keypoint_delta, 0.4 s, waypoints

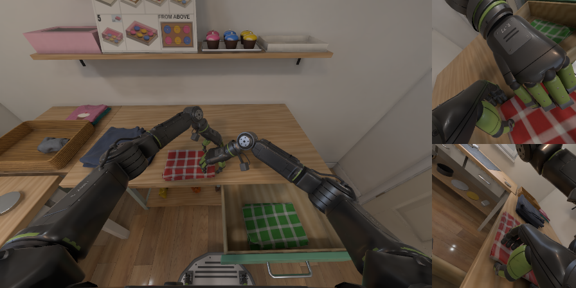R -20 547 362, -17 99 0, -99 -17 -2, 44, tips 15 18 124, 21 76 125, 4 76 125, -13 77 122, -27 79 109. L -23 545 475, -17 98 0, -98 -17 -2, 43, tips 15 -18 124, 21 -76 126, 4 -76 125, -12 -76 122, -28 -78 109. Base. Head 0 46. Camera 1431, 0 72 69, 100 0 0

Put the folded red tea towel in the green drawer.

R500507500496498500505500501t500500500i500500500m500500500r500499500l500500500 L500508500496500500505501500t500500500i500500500m500500500r500500500l500500500 B500500500
